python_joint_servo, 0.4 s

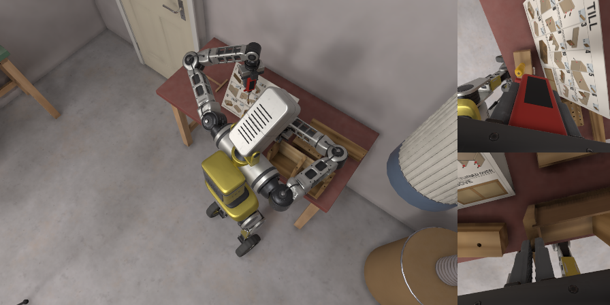R joints 90 5 -98 103 -92 82 84, 331 58 180, 0 1 -100, 24 -97 -1, 6. L joints 132 71 -100 117 116 -111 123, 326 307 400, -2 2 -100, 96 -29 -2, 42. Torso joints 476. Base. Camera -313 -388 1580, 25 35 -90, 79 -61 -2
right.servo_j([1.572, 0.090, -1.705, 1.789, -1.601, 1.433, 1.459])
right.gripper.move(0.006)
left.servo_j([2.297, 1.231, -1.750, 2.037, 2.027, -1.932, 2.141])
left.gripper.move(0.042)
torso.move(0.476)
base.move(0.000, 0.000, 0.000)

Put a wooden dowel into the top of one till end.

right.servo_j([1.564, 0.088, -1.713, 1.787, -1.610, 1.427, 1.461])
right.gripper.move(0.000)
left.servo_j([2.297, 1.229, -1.750, 2.034, 2.028, -1.934, 2.140])
left.gripper.move(0.032)
